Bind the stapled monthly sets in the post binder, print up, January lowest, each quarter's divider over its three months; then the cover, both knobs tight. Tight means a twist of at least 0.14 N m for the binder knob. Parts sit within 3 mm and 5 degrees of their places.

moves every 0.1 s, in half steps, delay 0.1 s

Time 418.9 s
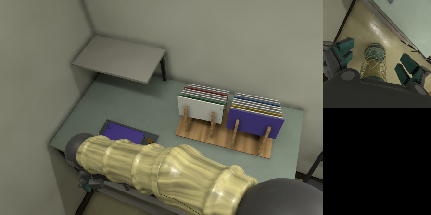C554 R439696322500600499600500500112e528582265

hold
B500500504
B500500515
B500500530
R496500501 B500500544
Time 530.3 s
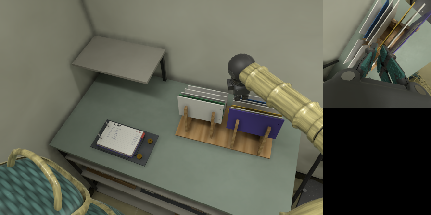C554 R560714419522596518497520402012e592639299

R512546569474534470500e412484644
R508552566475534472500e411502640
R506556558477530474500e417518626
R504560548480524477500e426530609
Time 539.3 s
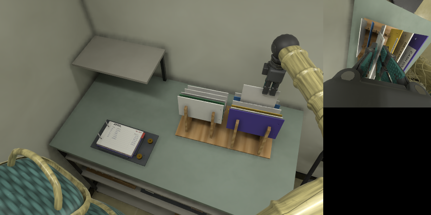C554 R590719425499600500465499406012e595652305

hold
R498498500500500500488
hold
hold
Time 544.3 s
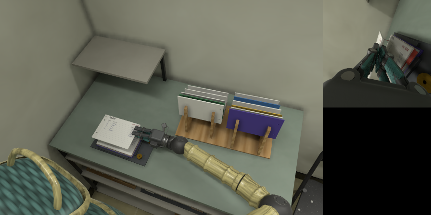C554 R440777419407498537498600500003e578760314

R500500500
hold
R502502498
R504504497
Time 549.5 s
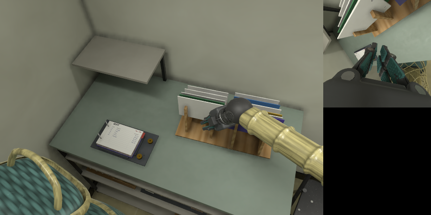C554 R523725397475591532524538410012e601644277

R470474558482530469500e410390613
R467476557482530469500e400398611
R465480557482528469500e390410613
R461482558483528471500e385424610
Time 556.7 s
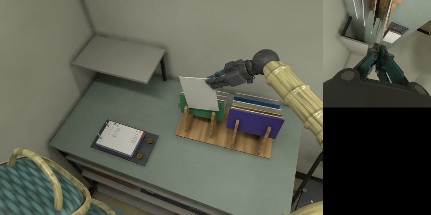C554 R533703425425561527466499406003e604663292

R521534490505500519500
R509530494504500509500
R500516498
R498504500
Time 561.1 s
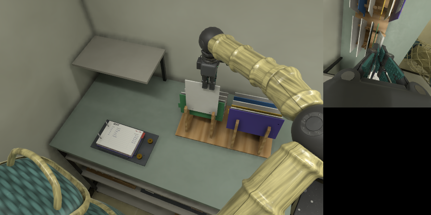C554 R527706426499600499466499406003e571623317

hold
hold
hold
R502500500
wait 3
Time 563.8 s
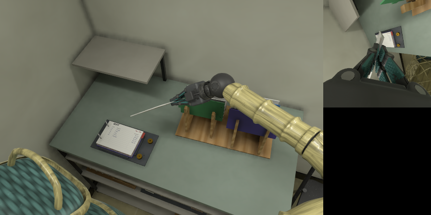C554 R491716412425560527525565428003e603669299

R426596495537474528500e500600536
R422596497537478528500e495612541
R421592500537484526500e488620545
R416588505537490524500e481622544
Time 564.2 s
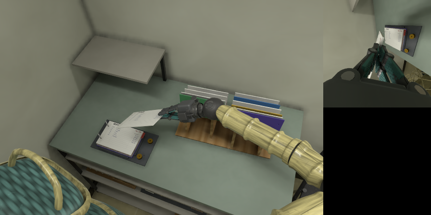C554 R473738412409533525520588457003e601692308

R414586507536496520500e471628544
R413580511534500518500e465630541
R419574512531504517500e459628534
R423574514529506515500e456632524
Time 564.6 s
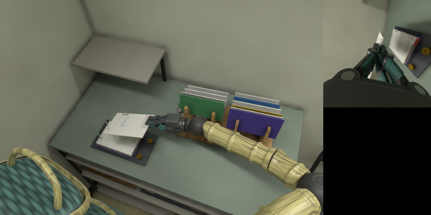C554 R457753415405515529509597479003e594718317

R433570514524508512500e455632510
R443566510520508511500e455630498
R459560507516508507500e459612489
R468556504509506506500
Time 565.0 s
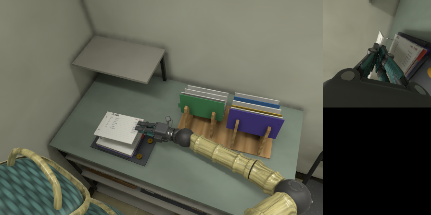C554 R444767418406501535500600496003e585744318

R478548502505502505500
R488540500502502502500
R496524501502502500500
hold
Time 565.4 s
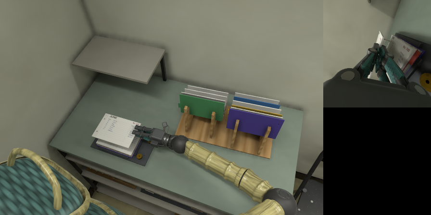C554 R441777419407498538498600500003e581753317

R498500498
hold
hold
R500500500500500502500
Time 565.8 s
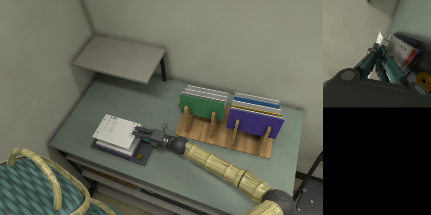C554 R441777419407498538498600500003e581754317

hold
hold
R500500498
R499504496
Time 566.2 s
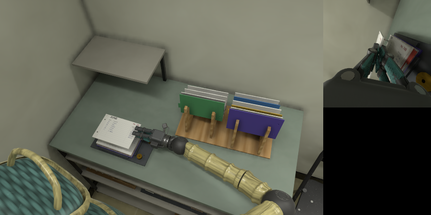C554 R441777419407497538497600500003e580754316

R499506496
R500508498
R500510498
R500510498
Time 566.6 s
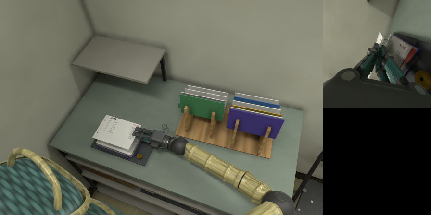C554 R441779418407497538497600501003e580755316

R500512500500500498500
R500514500497500496500
R498516500497500492500
R498518500496500491500
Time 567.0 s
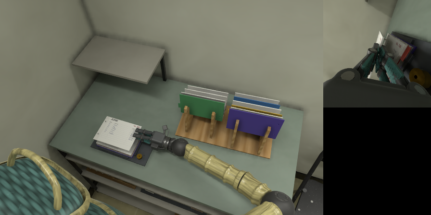C554 R441782418407500538499600499003e580754316

R498518500496500491500
R500516500496500491500
R500512500497500494500
hold
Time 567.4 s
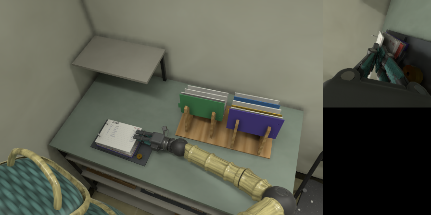C554 R441786418408507538506600497003e581750319

hold
R500500498500500500510
R500500498500500500506
hold
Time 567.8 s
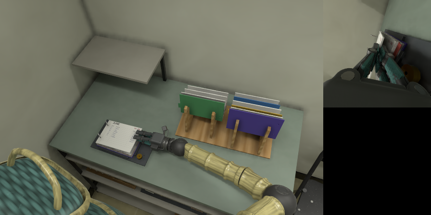C554 R440786418408508538507600496016e581749319

R508498497497500492500
R523496492493500481500
R534488488490500475500
R540484483489500473500e532374523
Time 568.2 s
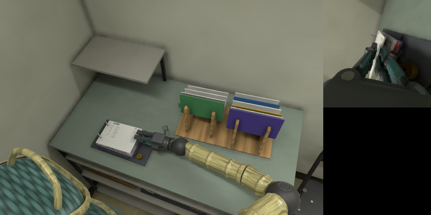C554 R445785416409520537518598491012e586735323

R552466474493500485500e539398491
R567440464496502501500e552434448
R579434454498502513500
R590442444497504519500
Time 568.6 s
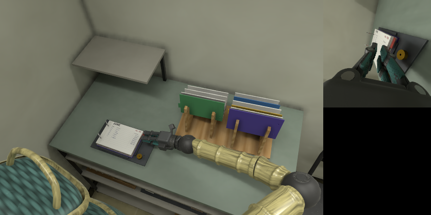C554 R459775408411524538520597487012e596720312

R595452441498504521500
R597458438497506519500
R597464438495506517500
R599464438495508515500
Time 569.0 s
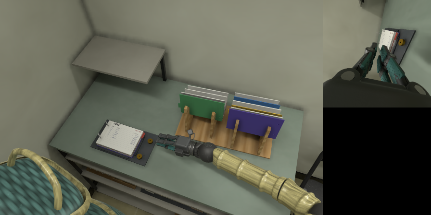C554 R477766397410514542508598484012e607720285

R599464438494508511500
R599462440491510508500
R600460444487510504500
R600458446484512499500e511440380
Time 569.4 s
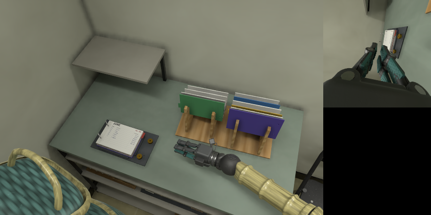C554 R502757381413511548499597477012e613710257

R591456453483514493500e504448384
R577460462482512491500e497456405
R568462472482512489500
R561464479481512487500
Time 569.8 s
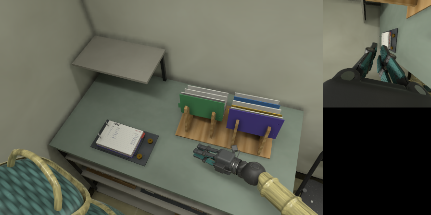C554 R520748372420523555502593464012e612699235

R554466486483512485500
R549466491483512485500
R548466494481514483500
R547462500478516481500
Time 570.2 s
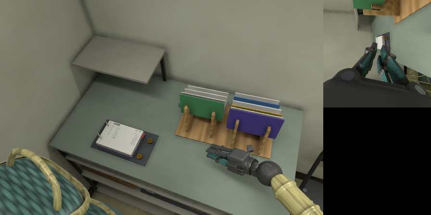C554 R532741369429540558509586451012e610693224

R548456506476518478500
R549452516473520474500
R548450528471524473500
R544448541470528469500
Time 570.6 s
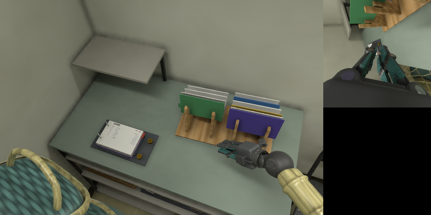C554 R543731372447563557514573433012e610687225

R539448550470530467500
R532452557468530467500e504422601
R525458561468530467500
R521462563470530467500
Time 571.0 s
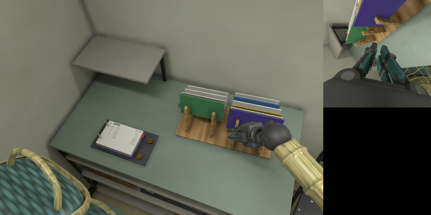C554 R551721383477585548512551415012e611671245

R518466566472532466500
R512474567472532466500
R508482568470532467500e452406641
R506486566470532467500e440414643
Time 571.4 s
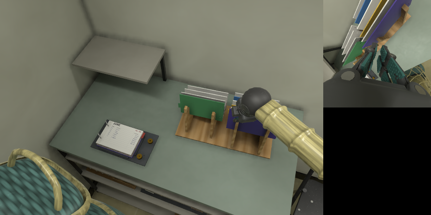C554 R555715395505594533502533406012e604649273

R505494564470530467500e430424644
R503500562470530469500e422438642
R498508559470532471500e417454639
R498514555472530470500e416470633
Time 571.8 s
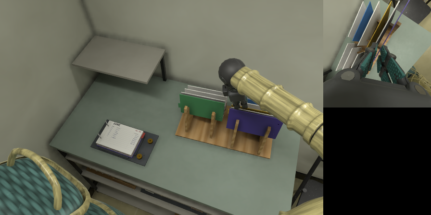C554 R557714409532594507484513402012e588636302

R497520549475524474500
R494530538480520481500
R496536525488514488500
R497534515492506491500
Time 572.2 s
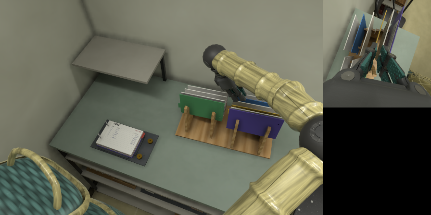C554 R557718419547587484467501406012e575634323

R499520504
hold
hold
hold
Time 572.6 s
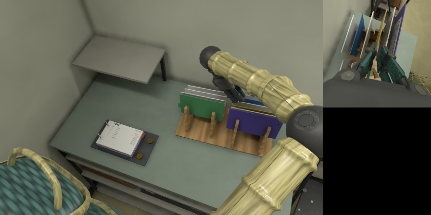C554 R557722420549585482466499406012e574635325

hold
R498522498e509516503
R497542496500502502500
R500552498
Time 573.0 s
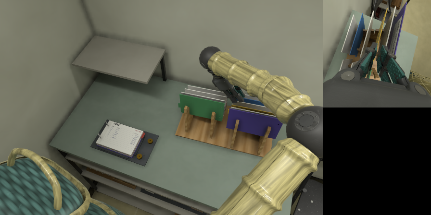C554 R557726420548585481465499406012e575638326

R500552500500500500500
R496550499e504524511
R496542499e506524509
R500524500
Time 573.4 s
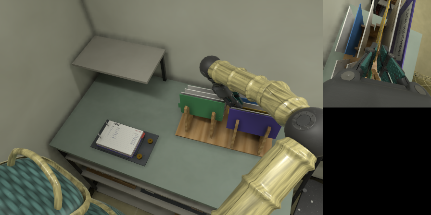C554 R557737420549585481465499406012e575642329

hold
hold
hold
hold
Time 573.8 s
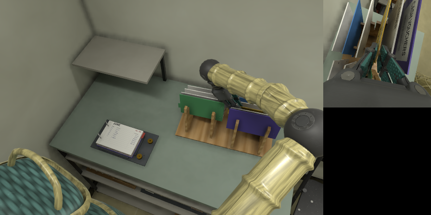C554 R557738420548585481465499406012e575643329

R500500500500500500488
hold
hold
hold
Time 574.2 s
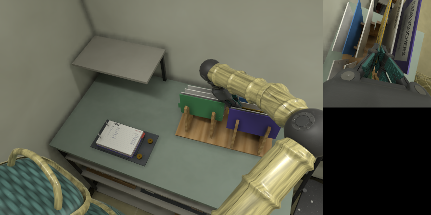C554 R557738420548586482465499406002e575643329

hold
hold
R504474497503500504500
R509442496504500509500e518480464
